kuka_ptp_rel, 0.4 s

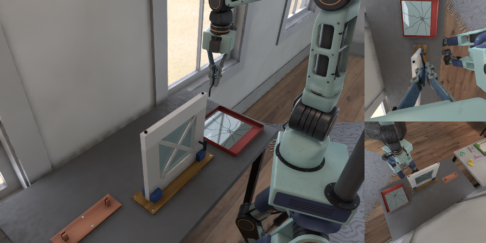R joints -68 7 -99 114 7 67 61, 356 -162 411, 0 0 -100, -100 9 0, 3. Torso joints 382. Base. Camera 190 760 934, 23 -76 -61, -95 -31 2

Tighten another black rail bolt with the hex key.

PTP_REL {A1 -6.28, A2 -3.16, A3 -3.61, A4 -0.03, A5 -3.39, A6 -0.46, A7 -30.41}
GRIP(0.0)
